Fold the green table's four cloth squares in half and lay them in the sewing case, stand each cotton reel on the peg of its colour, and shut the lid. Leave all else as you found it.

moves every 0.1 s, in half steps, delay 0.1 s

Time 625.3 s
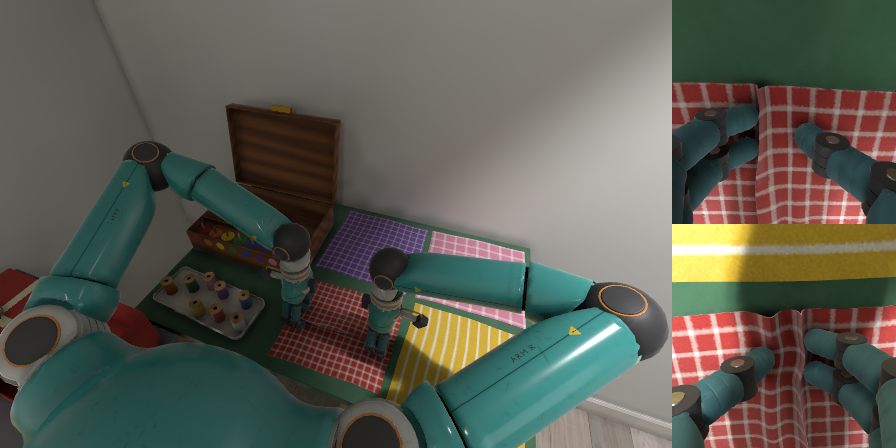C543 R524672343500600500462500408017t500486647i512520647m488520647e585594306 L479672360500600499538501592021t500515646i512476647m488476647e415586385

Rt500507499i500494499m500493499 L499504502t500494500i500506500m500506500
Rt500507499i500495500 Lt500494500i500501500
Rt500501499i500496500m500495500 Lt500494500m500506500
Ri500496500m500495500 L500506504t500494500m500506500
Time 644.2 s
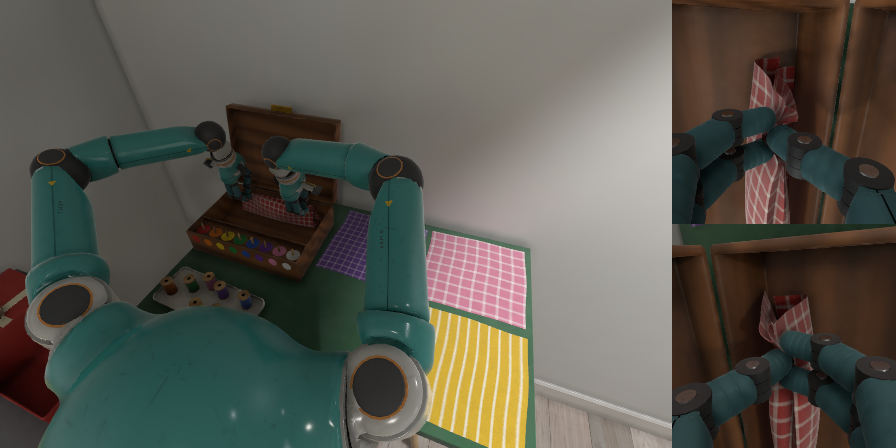C543 R476654433513593533465536413000t500496643i512506646m488503644e527587369 L432654452513594533535465587000t500498643i512487645m488487645e364592388

R495514485503500499500 L495514485
R497514486 L494514487502500501500
R496514488 L496514488502500501500e493498495
R494516487 L494514487e493498495
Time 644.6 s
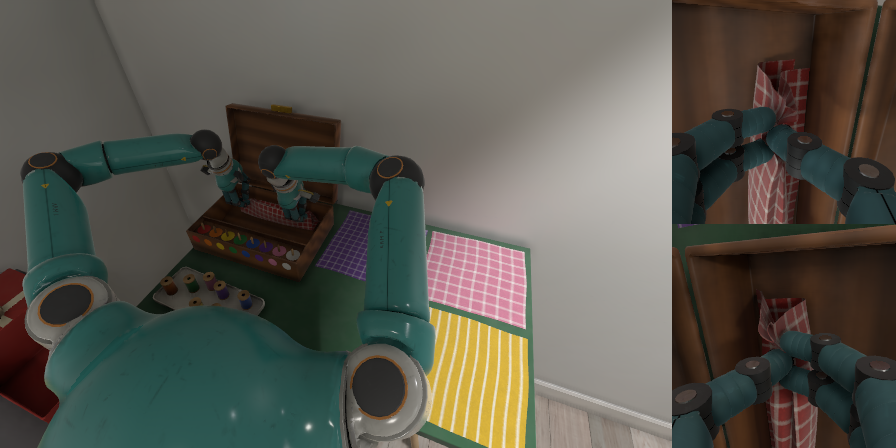C543 R475656431514593535465537414000t500496643i512506646m488503644e527587369 L431656449514593534535463586000t500498643i512487645m488487645e362593387

R494514487 L494514487e491500494
R494514487 L494516487
R496514488 L496514488
R496516488 L495514490497500501500
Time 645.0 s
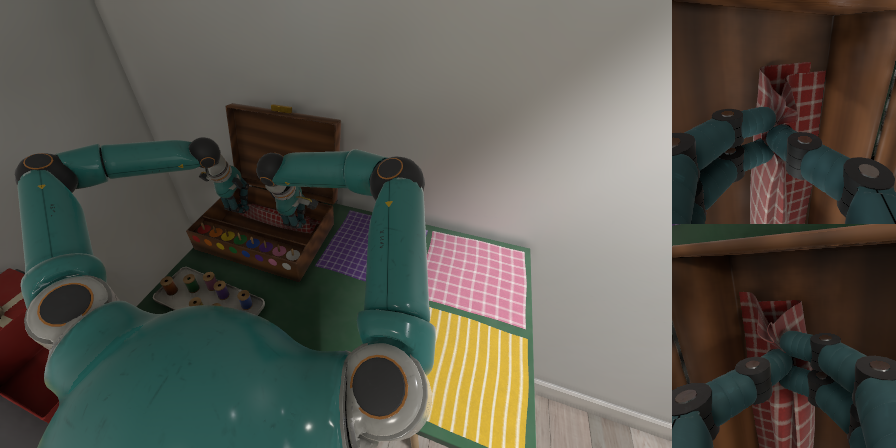C543 R474659428514593535465537414000t500496643i512506646m488503644e527588369 L430660446514593534535463586000t500498643i512487645m488487645e360593386

R495516490497500501500 L494516489
R495516490495500502500 L494516489497500501500
R495514490 L495516490496500500500
R495512490497500501500 L497512492
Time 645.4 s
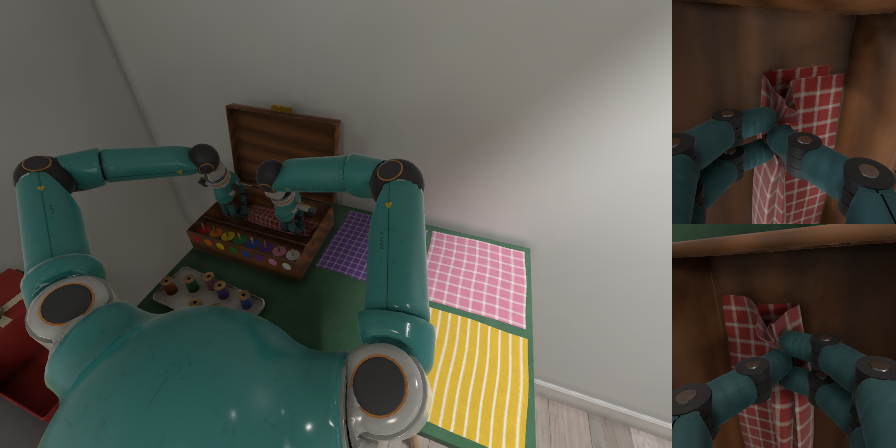C543 R473663426513593533465536413000t500496643i512506646m488503644e528590370 L428663444513593533535464587000t500498643i512487645m488487645e359593385

R497510492 L498508493497500501500
L499504497
hold
L500500500
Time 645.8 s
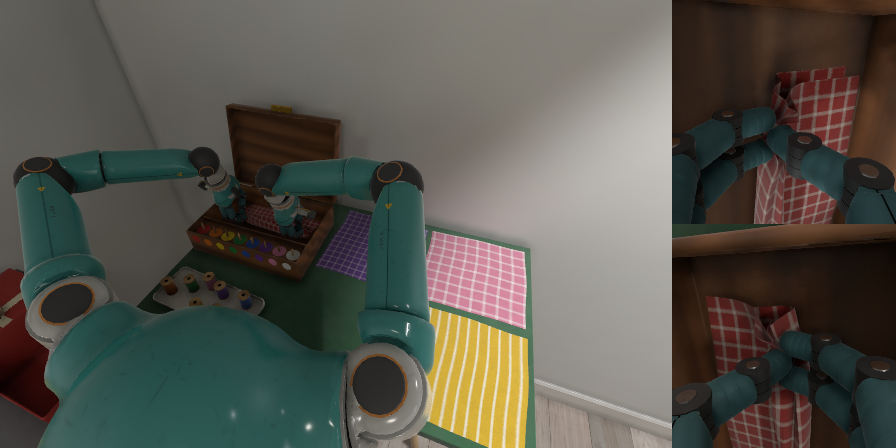C543 R473665424513594532465534413000t500496643i512506646m488503644e528590370 L428665442513594531535466587000t500498643i512487645m488487645e359594385

hold
Ri500482490m500486493 Li500516493m500519492
Rt500511493i500489494m500493496 L500500500t500490492i500511496m500513495
Rt500495500i500504499m500507501 Lt500509500i500501500m500501499
Rt500483503i500514501m500517503 Lt500522503i500493502m500493501
R502500501498500499500t500480503i500516501m500519503 Lt500524503i500491502m500491501
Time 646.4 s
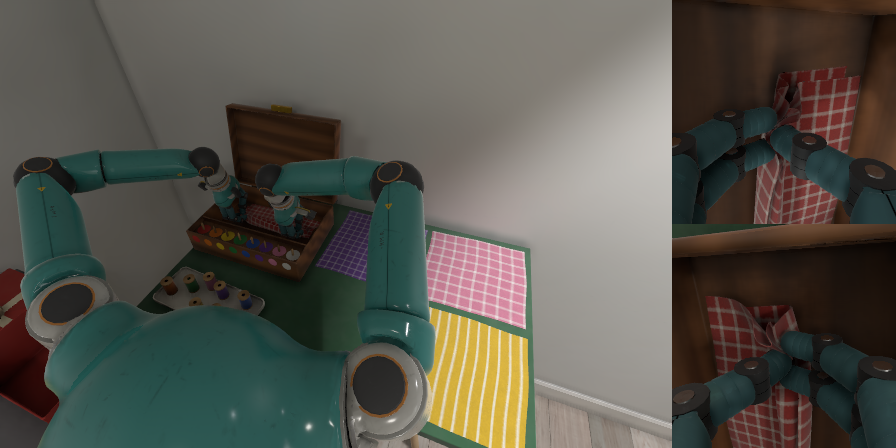C543 R473665424513594532465534413000t500495642i512508645m488505644e528590370 L428665442513594531535466587000t500502642i512488645m488488645e359594385

Rt500484503m500513502 L500500500502500501500m500491502
Rt500494501i500506500 Lt500507501m500496501
Lt500501500
R499500497
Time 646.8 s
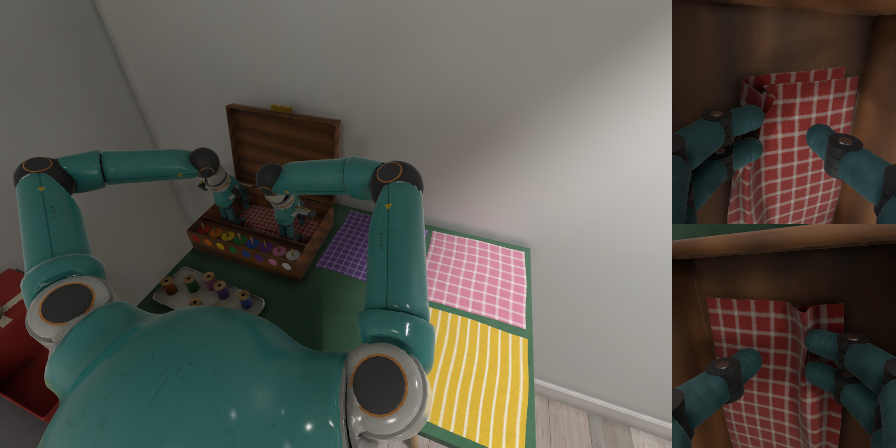C543 R473665424513594531465534413027t500477646i512522646m488521647e527591370 L428665442512594532535466587027t500523646i512479647m488479647e359594385

R499496497 L499496497
R498490495 L498490495
R497484490 L495484490
R496480488 L494480487
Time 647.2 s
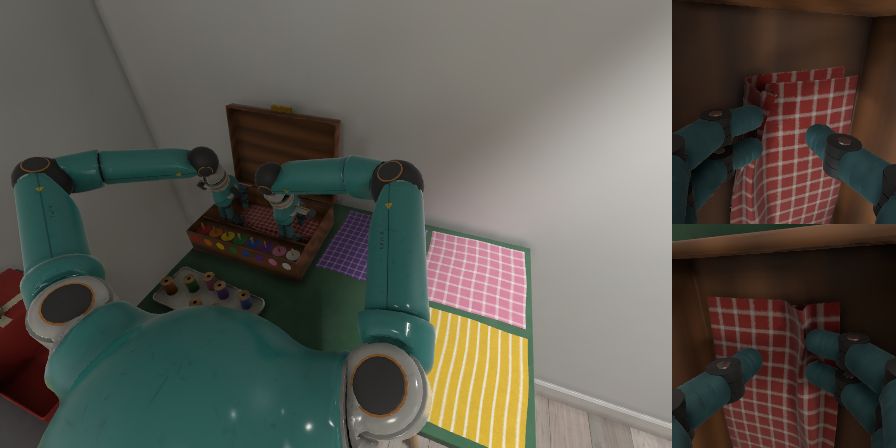C543 R473663423513594531465534413027t500477646i512521646m488521647e527590370 L428663441512594532535466587027t500522645i512479647m488479647e358594385

R493478484497500501500i500500501 L494478487498500499500
R493478484 L494478487496500500500
R496478488495500502500 L496478488495500502500
R497478490495500502500 L496478488495500502500
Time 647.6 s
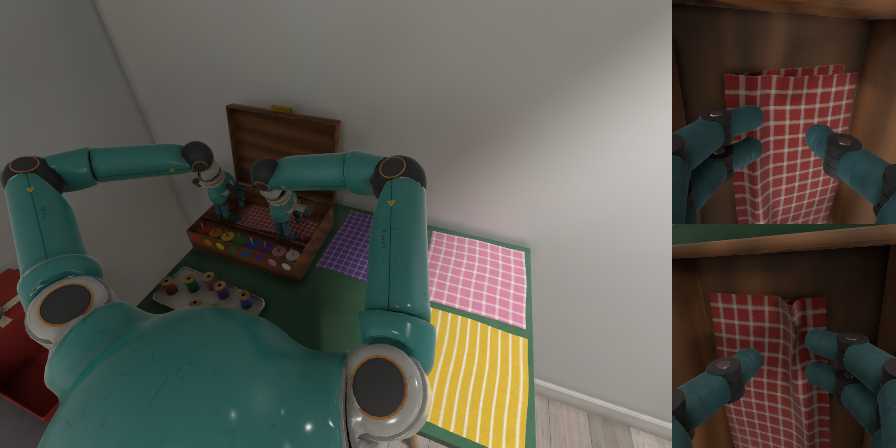C543 R471659420512595530465532412027t500477646i512521647m488521647e528587369 L426659439512595530535467588027t500522645i512479647m488479647e356592383

R498476495495500502500 L498476493495500502500
R499474497495500502500 L499476497495500502500
R500474500495502502500 L500474500495500502500
R499474502495500502500 L500474500495500502500
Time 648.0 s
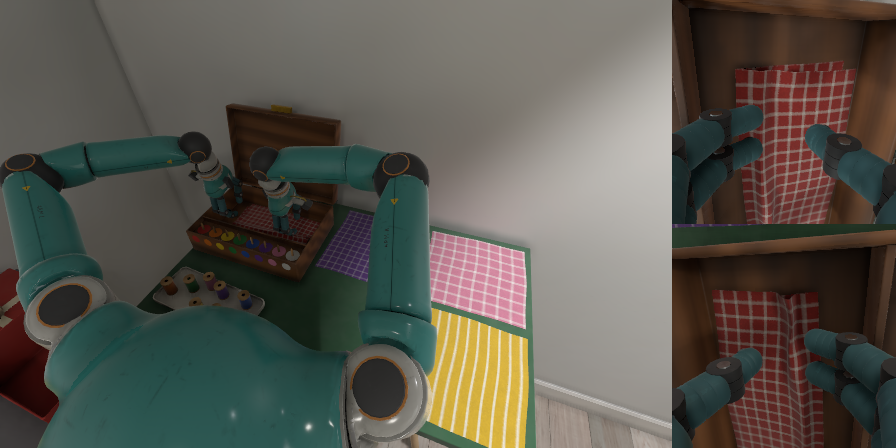C543 R471654419511596526464528411026t500477646i512521647m488521647e529585368 L426654437511596527536471589027t500522645i512479647m488479647e356590383

R499474502493500502500 L500474500495500502500
R500474500 L501474498495500502500e510486502
R500474500495500502500 L500474500495500502500e510486502
R500474500495500502500 L500474500495500502500e510486502
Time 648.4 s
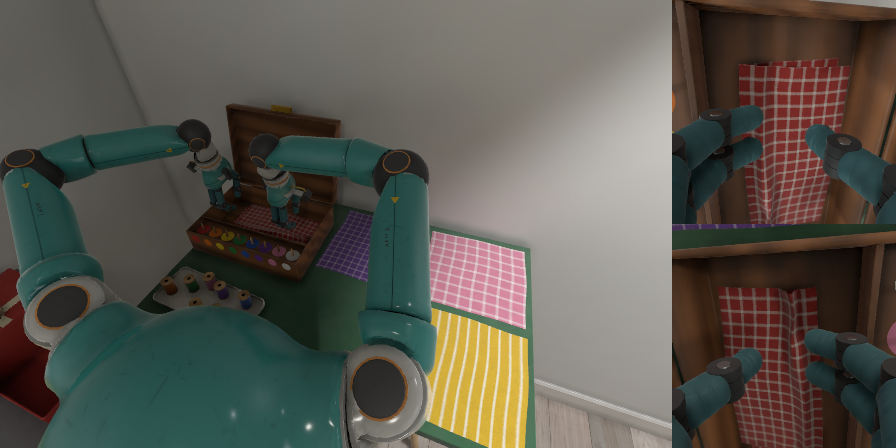C543 R471647419509597522463524410026t500477646i512521647m488521647e528583367 L426647437509597523536476590027t500522645i512479647m488479647e358587383

R500474500495500502500 L500474500495500502500
R500474500495500502500 L500474500495500502500
R500474500495500502500 L500474500495500502500
R500474500496500500500 L500476500495500502500
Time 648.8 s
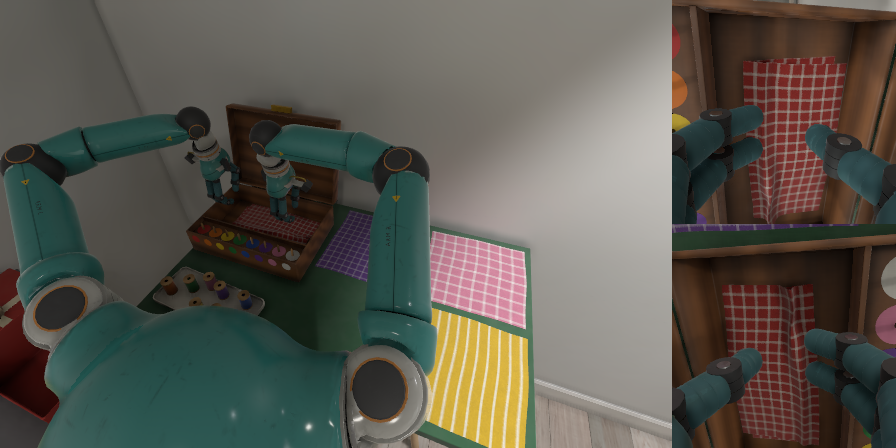C543 R471642419507598518463520409026t500477646i512521647m488521647e528582367 L426642437508598519537479591027t500522645i512479647m488479647e360586383

R500480500496500500500 L500480500496500500500
R500486500 L500484500497500501500
R500492500
L500498500
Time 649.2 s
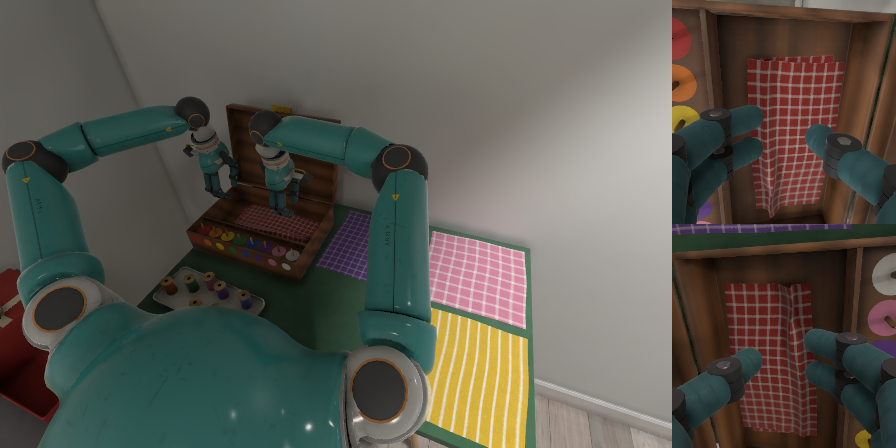C543 R471638419507598516463517409026t500477646i512521647m488521647e527580366 L426638437507598517537482591027t500522645i512479647m488479647e362584384

hold
hold
R515500495497500501500t500498500i500502500m500502500 L514500497498500499500t500502500i500498500m500498500
R533500492 L532498491497500501500
R555500487497500501500 L553498486497500503500
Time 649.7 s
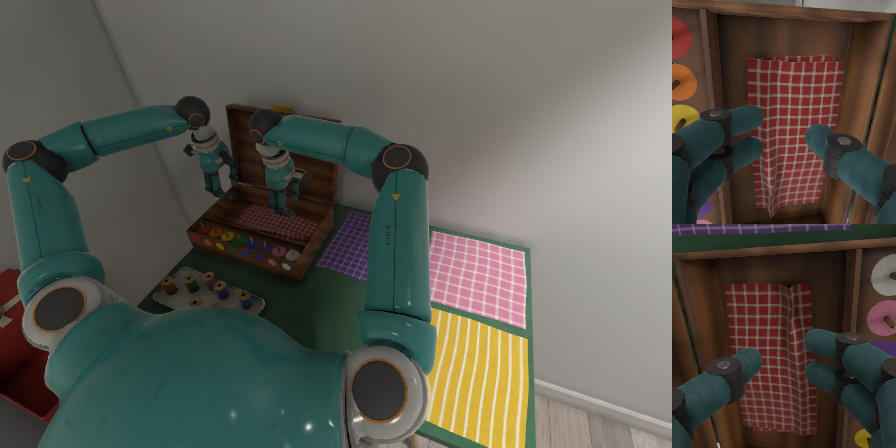C543 R472638419507599515463517409027t500477646i512521647m488522647e528580366 L427638437507598516537482591027t500523645i512479647m488479647e362584384

R567498481497500503500e564488480 L565498482
R573496479495500502500e568490475 L570498480496500500500
R573496479496500500500 L570496480496500500500
R573498479496500500500 L570496480495500502500
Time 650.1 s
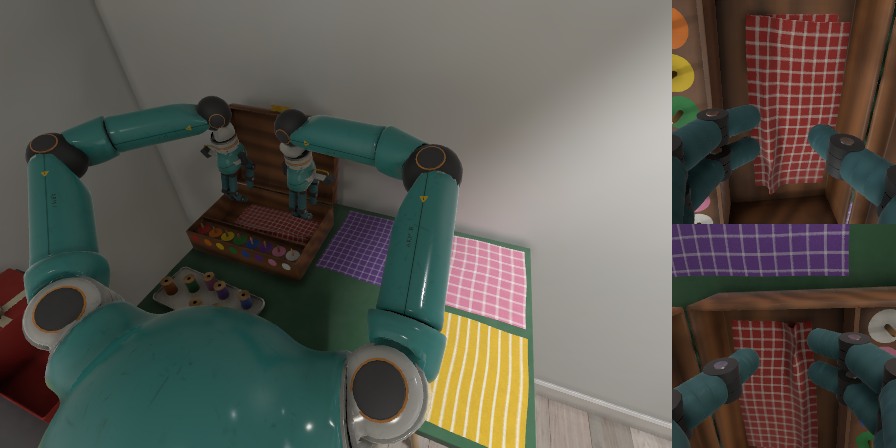C543 R485638415505599513462514408030t500475646i512523647m488523647e541579362 L439638433505599514537485592030t500524645i512477647m488477647e371583389

R575498480495500502500 L572496481495500502500
R575498480495500502500 L572496481e561488515
R572498481496500500500 L570498480496500500500e560486511
R572496481496500500500 L568498479496500500500e562494511
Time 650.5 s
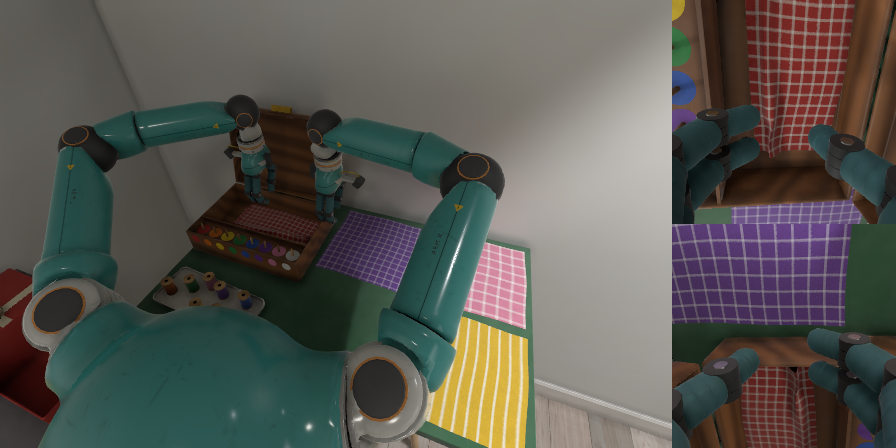C543 R501637410504599510462511408030t500475646i512523647m488523647e555580356 L455637429504599510537489592030t500524645i512477647m488477647e384581393

R572498481495500502500 L567498481495500502500e565498510
R572498481495500502500 L570496480
R573498479 L572496481497500501500
R573498479496500500500 L570498480496500500500
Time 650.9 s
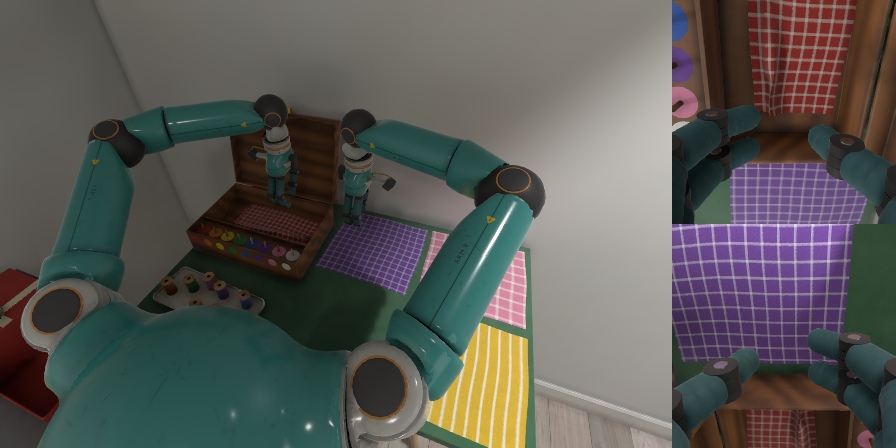C543 R518637405502600506462507408030t500475646i512523647m488523647e569581346 L472636423503600507537493592030t500524645i512477647m488477647e402580395

R572496481495500502500 L570498480495500502500
R572498485495500502500 L570500487495500502500
R572502492496500500500 L569502493
R571508504496500500500 L569506505496500500500
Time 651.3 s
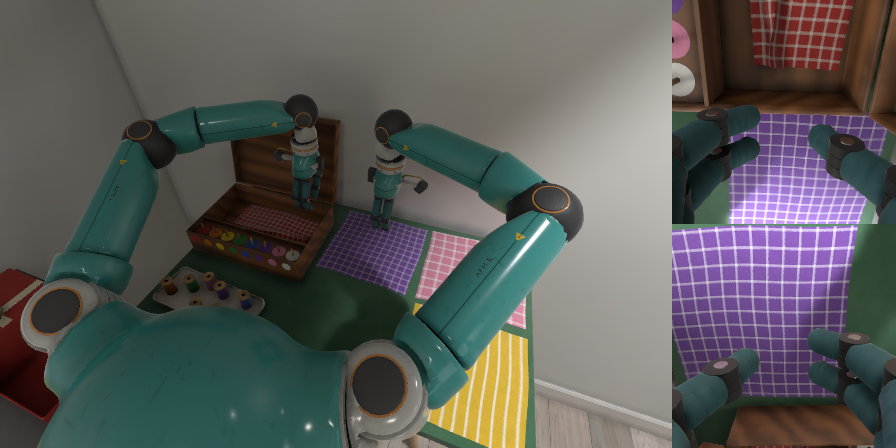C543 R534636401501600503462503407030t500475646i512523647m488523647e577583338 L487636420501600503537497593030t500524645i512477647m488477647e418581394

R569510516495500502500 L567510515496500500500
R557510518 L554512515497500501500
R540508513e501498498 L539508511497500501500
R519504505e498494499 L519502505
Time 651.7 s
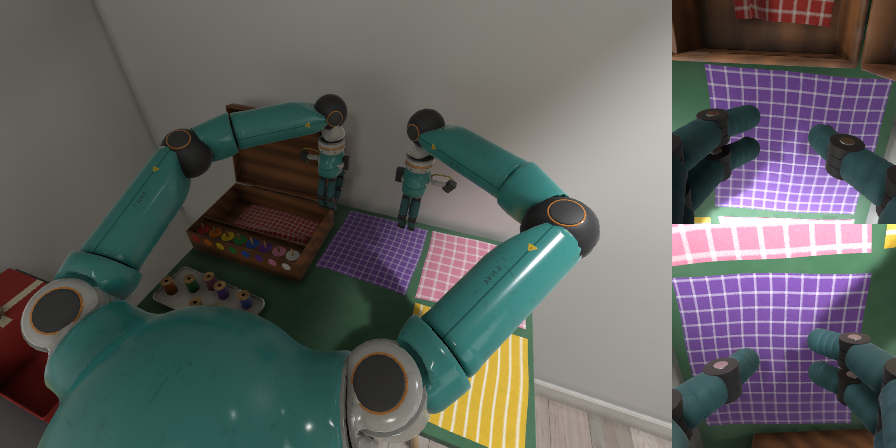C543 R546638403499600500462500407030t500475646i512523647m488523647e579585336 L499638422500600500538500593030t500524645i512477647m488477647e431585391

R506500502500500500500 L506500502
hold
hold
R500510500 L502510501
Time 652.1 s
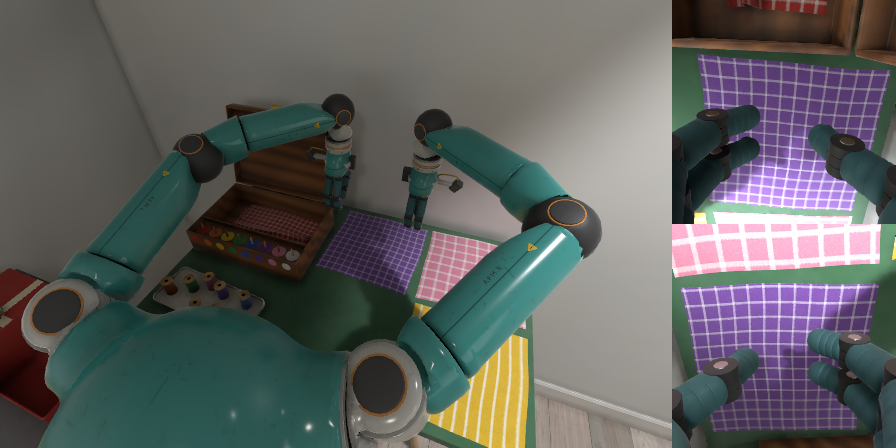C543 R549639403499600500462500407030t500475646i512523647m488523647e579585336 L501638423500600499537501593030t500524645i512477647m488477647e435586390

R499522502 L501522503
R499536502 L503538503500502500500
R499544502500502500500 L504546506
R501548503 L506548507502504501500
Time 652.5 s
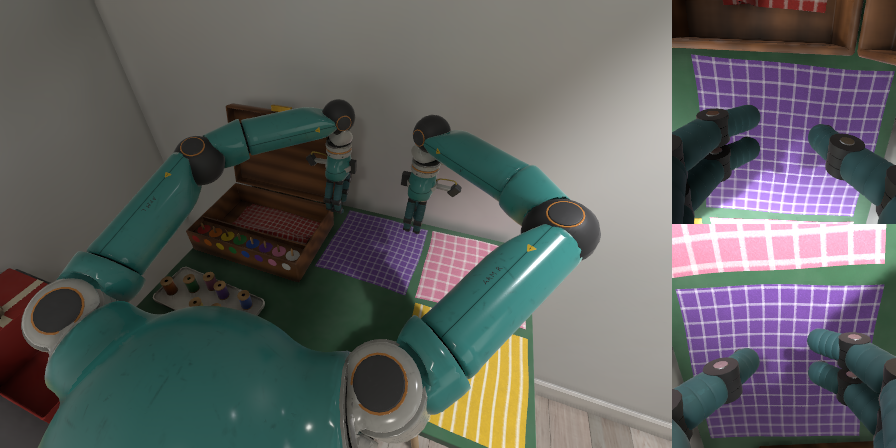C543 R549643404500600500462500407030t500475646i512523647m488523647e580586336 L502643423500600499538501593030t500524645i512477647m488477647e435588391

R501548503500502500500 L504548506
R499548502 L505550504
R499548504500502500500 L504548506501502498500
R499550504500504500500 L506548507
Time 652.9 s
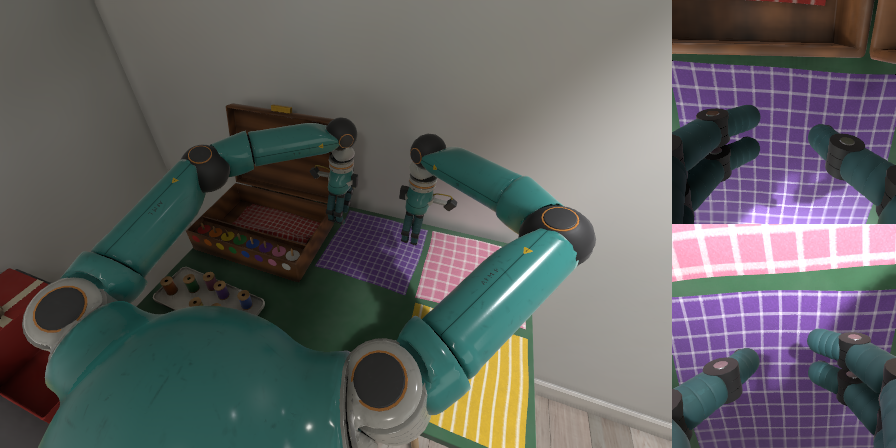C543 R549653404500600500461500408030t500475646i512523647m488523647e581590337 L503653424500600500540500592030t500524645i512477647m488477647e436594392

R501550503 L505550504500502500500
R501548503 L503550503
R500546500 L503548503500502500500
R500538500 L501538503
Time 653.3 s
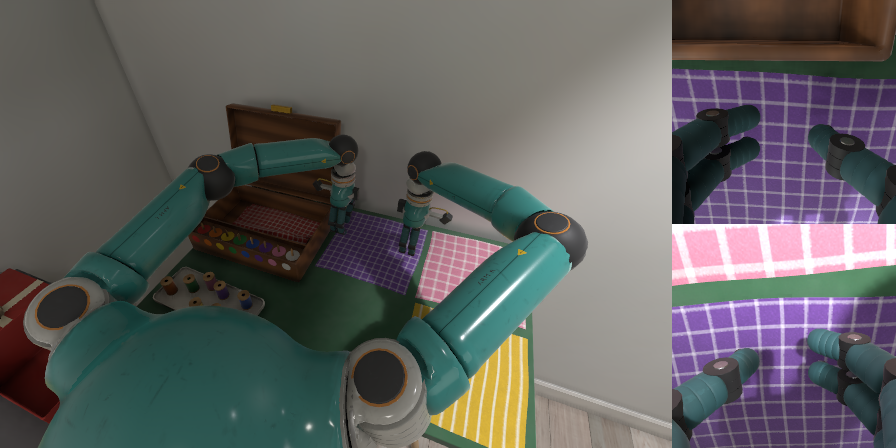C543 R549664405500600499459499409030t500475646i512523647m488523647e581595339 L504664425500600500541500591030t500524645i512477647m488477647e437600393

R500526500 L500526500
R500514500 L501514498
hold
R500500500 L500500500
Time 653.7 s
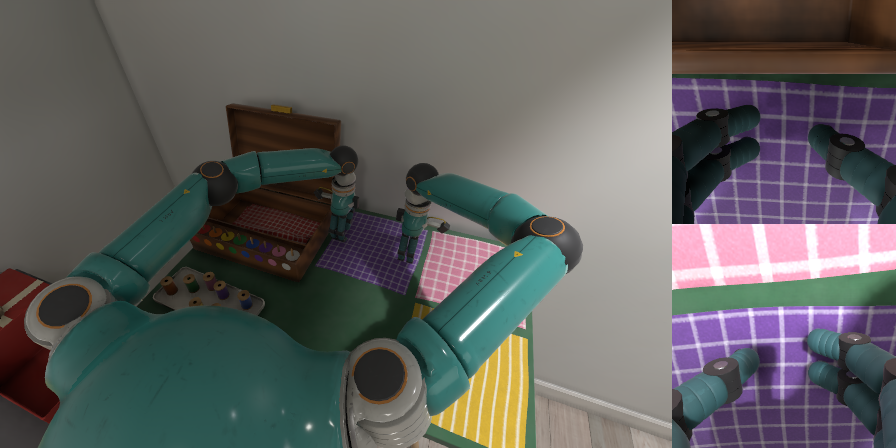C543 R549670405500600499459499409030t500475646i512523647m488523647e581597339 L504670425500600500542500591030t500524645i512477647m488477647e437603393

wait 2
R500502500 L500502500
R500504500 L500506500
R500506500 L500508500
R500508500 L500506500
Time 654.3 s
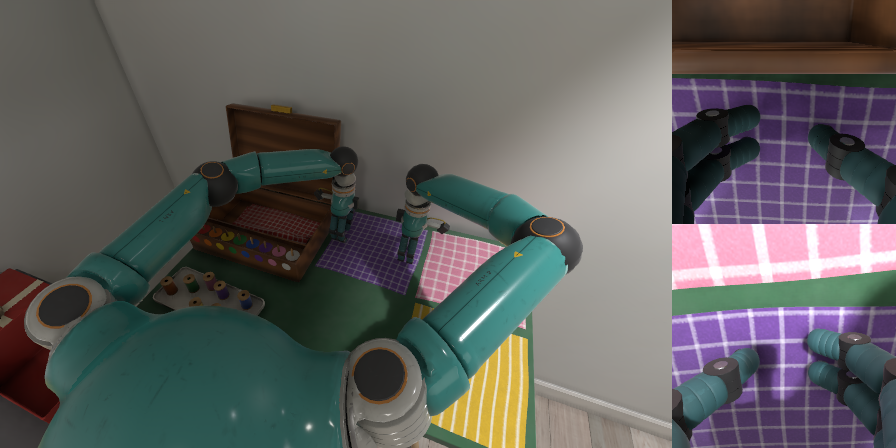C543 R549671405500600500459500409030t500475646i512523647m488523647e581598339 L504671425500600500542500591030t500524645i512477647m488477647e437604393

R500508500 L500506500
R500506500 L500508500
R500506500 L500508500
R500508500 L500506500
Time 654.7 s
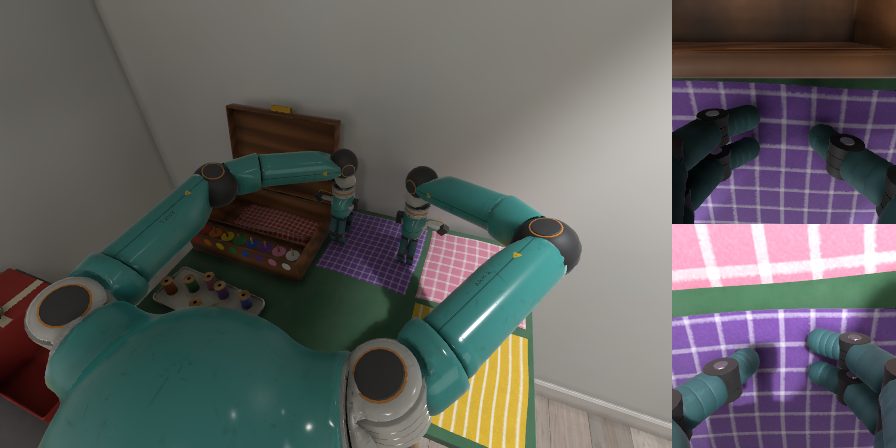C543 R549672405500600500459500409030t500475646i512523647m488523647e581598339 L504672425500600500542500591030t500524645i512477647m488477647e437604393

Ri500501500 L502506501
L502508501
Ri500501500 L500510500
hold
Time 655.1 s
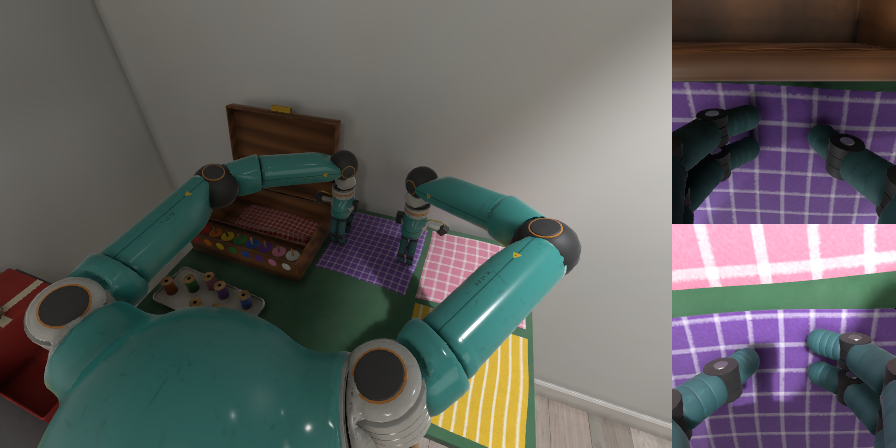C543 R549672405500600500459500409030t500475646i512523646m488523647e581598340 L504673425500600500542500591030t500524645i512477646m488477646e438605393

hold
Rt500505500i500496500m500495500 L501508503t500495500i500504500m500504500
R500508500
Rt500505500i500496500 Lt500495500i500505500
Rt500506500i500495500m500495500 L500508500t500495500i500505500m500505500
Rm500495500 Lt500495500i500505500
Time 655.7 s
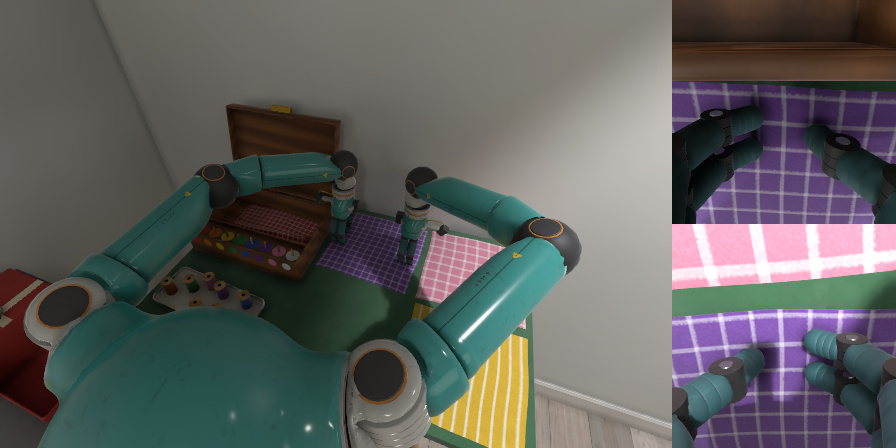C543 R549672405500600500460500409023t500480646i512520646m488520647e581598340 L504673425500600500542500591024t500521646i512480646m488480646e438605393

R502506501t500506500i500495500m500495500 Lt500494500i500505500m500505500
Rt500506500i500495500m500495500 L500506500t500494500i500505500m500505500
R502508501t500506500i500495500m500494500 L500508500t500499499i500505500m500505500
Rt500506500i500495500 Li500505500m500505500
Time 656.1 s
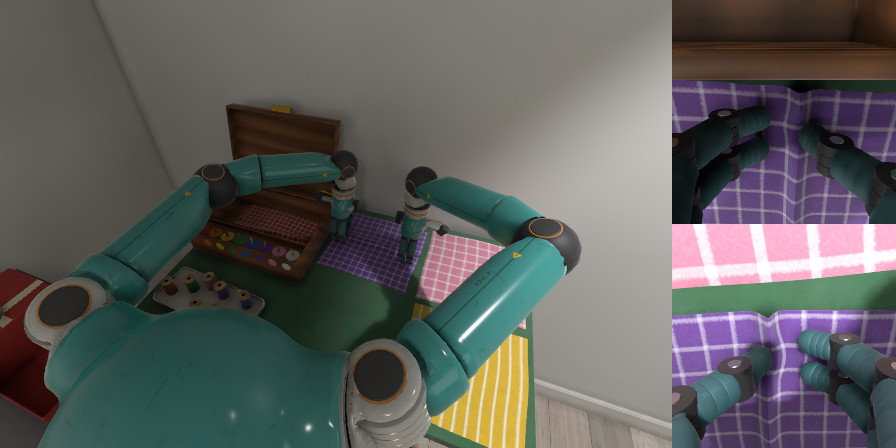C543 R549672405500600500460500409014t500485646i512516647m488518647e581598340 L504673426500600501541499591015t500517646i512485647m488485647e437605393

Rt500507499i500495500m500498499 Li500505500m500505500
R502508501t500507499i500495500 Li500505500m500505500
Rt500507499i500494500 Li500505500m500505500
Rt500506500i500499500 Li500506500m500505500
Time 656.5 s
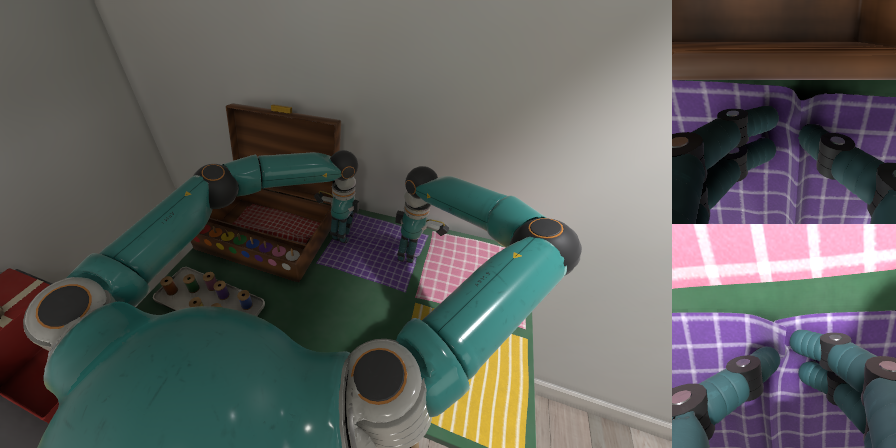C543 R549672405500600500460500409005t500491646i512512647m488516647e581598340 L504673425500600500542500591013t500518645i512489647m488488647e438605393

Rt500506500 Li500506500m500506500
Rt500502499i500498499 Li500506499
Rt500511494i500489496m500492497 L500508504i500501499m500506499
Rt500519488i500481492m500484494 Lt500495499i500505498m500505498
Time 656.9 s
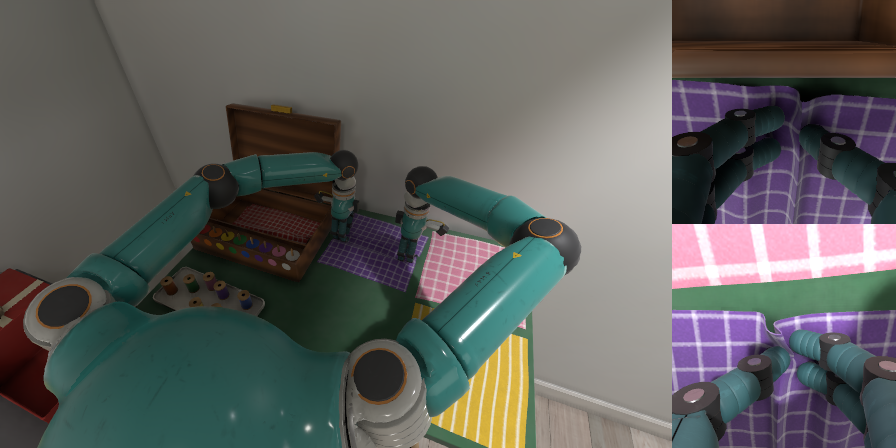C543 R549672405500600500459500409001t500495646i512512647m488516646e581598340 L504673425500600500542500591010t500518645i512493647m488491647e438605393

Rt500525483i500476489m500479491 L499506504t500485494i500512494m500512494
R502508501t500521486m500485493 Lt500477489i500519491m500519491
L499504502t500478488i500518490m500518490
L502504501m500516492
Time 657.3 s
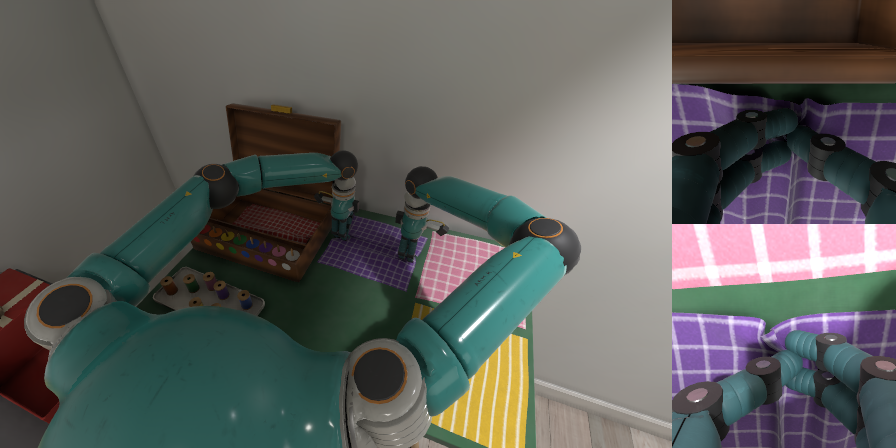C543 R549672405500600500459500409000t500503642i512509646m488506643e581598340 L504673425500600500542500591000t500510642i512501644m488499644e437605393

L502506501
hold
Rm500489495 L500506500i500514493
L499508502
R501508498
Lt500482490
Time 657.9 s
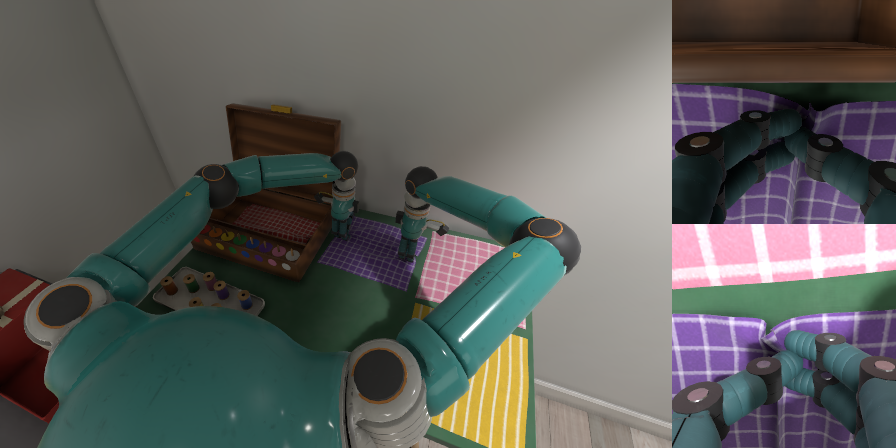C543 R549672405500600500459500409000t500503641i512509646m488506643e581598340 L504674425500600501542499591000t500509642i512502643m488500644e437605393

hold
L500506500
hold
hold
hold
hold
L499508502
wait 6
R502502501 L500500500
R503494499 L500490500
R501482498 L500478500t500481490i500514492
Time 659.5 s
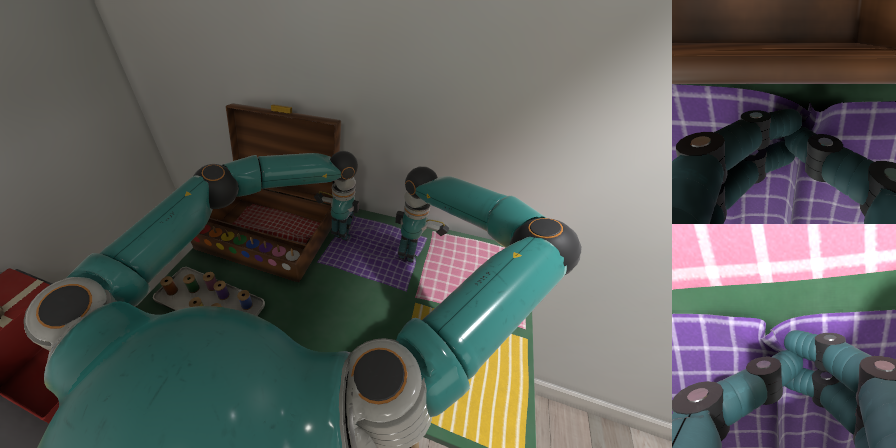C543 R549672405500600500459500409000t500503641i512508646m488505643e581598339 L504673425500600500542500591000t500509642i512503643m488500644e437604393

R501470498 L500468500
R500464500m500489495 L501464498500498500500
R502466501500502500500i500481490 L500464500
R502468501 L500464500m500515492
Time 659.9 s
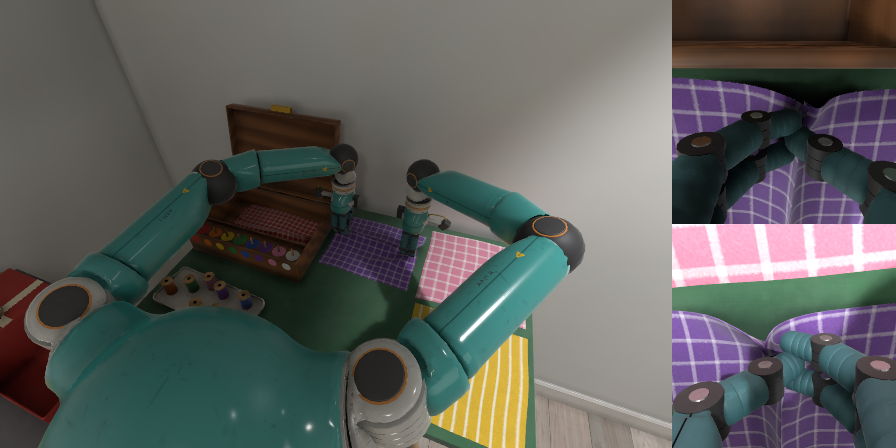C543 R549667405500600500460500409000t500504641i512506646m488505643e581596339 L504668425500600500541500591000t500509642i512503644m488500644e437602393

R500466500 L500466500
R500466500 L500466500m500515491
R501466498 L499466497497500501500i500515492
R501468496 L498466495m500515491
